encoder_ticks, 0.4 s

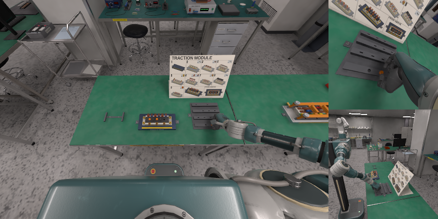R joints 37 81 -87 115 7 -37 100, 389 -318 20, 0 14 -99, 97 -25 -3, 8, tips 18 30 106, 18 64 108, 7 43 74, -10 40 66, -21 39 59. Torso joints 785. Base. Head 0 60. Camera 118 -5 689, 50 0 -87, 0 -100 0
2468,2964,1060,3362,2125,1621,3187,8,18,30,106,18,64,108,7,43,74,-10,40,66,-21,39,59,785,0,0,2048,2049,2732

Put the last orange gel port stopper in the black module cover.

2510,2954,1005,3350,2107,1625,3211,8,18,31,106,17,63,108,7,44,73,-10,40,66,-21,39,59,785,0,0,2048,2049,2732
